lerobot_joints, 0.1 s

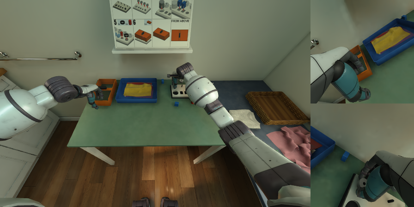R joints 58 21 -35 78 20 -69 28, 875 -165 46, 0 0 -100, 100 0 0, 27, tips 21 33 154, 30 79 155, 6 82 155. L joints 45 71 -40 123 42 -63 50, 609 358 148, 0 0 -100, -100 0 0, 56, tips 22 -19 154, 30 -96 155, 6 -96 155. Torso joints 509. Base. Head 0 52. Camera 171 0 692, 61 0 -79, 0 -100 0
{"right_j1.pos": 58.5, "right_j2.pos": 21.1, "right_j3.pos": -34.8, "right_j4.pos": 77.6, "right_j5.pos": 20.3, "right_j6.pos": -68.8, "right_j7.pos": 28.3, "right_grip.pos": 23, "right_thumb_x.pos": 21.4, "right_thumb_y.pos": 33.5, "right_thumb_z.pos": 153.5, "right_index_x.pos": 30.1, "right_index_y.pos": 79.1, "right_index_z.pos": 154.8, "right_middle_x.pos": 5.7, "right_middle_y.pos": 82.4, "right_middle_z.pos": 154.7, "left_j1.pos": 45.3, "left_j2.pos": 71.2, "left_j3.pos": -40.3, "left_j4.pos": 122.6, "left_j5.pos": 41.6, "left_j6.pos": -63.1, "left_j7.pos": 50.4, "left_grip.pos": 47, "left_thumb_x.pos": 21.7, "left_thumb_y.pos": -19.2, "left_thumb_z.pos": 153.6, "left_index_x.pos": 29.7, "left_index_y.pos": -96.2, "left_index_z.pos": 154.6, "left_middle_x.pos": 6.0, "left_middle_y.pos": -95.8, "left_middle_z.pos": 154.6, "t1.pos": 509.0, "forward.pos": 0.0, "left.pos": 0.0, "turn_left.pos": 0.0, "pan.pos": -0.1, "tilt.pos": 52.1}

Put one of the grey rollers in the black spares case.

{"right_j1.pos": 58.4, "right_j2.pos": 21.1, "right_j3.pos": -34.9, "right_j4.pos": 77.3, "right_j5.pos": 20.3, "right_j6.pos": -68.5, "right_j7.pos": 28.2, "right_grip.pos": 10, "right_thumb_x.pos": 21.3, "right_thumb_y.pos": 44.5, "right_thumb_z.pos": 151.1, "right_index_x.pos": 29.8, "right_index_y.pos": 73.7, "right_index_z.pos": 153.5, "right_middle_x.pos": 6.6, "right_middle_y.pos": 77.1, "right_middle_z.pos": 153.4, "left_j1.pos": 45.3, "left_j2.pos": 71.2, "left_j3.pos": -40.3, "left_j4.pos": 122.6, "left_j5.pos": 41.6, "left_j6.pos": -63.1, "left_j7.pos": 50.3, "left_grip.pos": 47, "left_thumb_x.pos": 21.8, "left_thumb_y.pos": -19.2, "left_thumb_z.pos": 153.6, "left_index_x.pos": 29.7, "left_index_y.pos": -96.4, "left_index_z.pos": 154.6, "left_middle_x.pos": 6.2, "left_middle_y.pos": -95.2, "left_middle_z.pos": 154.5, "t1.pos": 509.0, "forward.pos": 0.0, "left.pos": 0.0, "turn_left.pos": 0.0, "pan.pos": -0.1, "tilt.pos": 52.0}
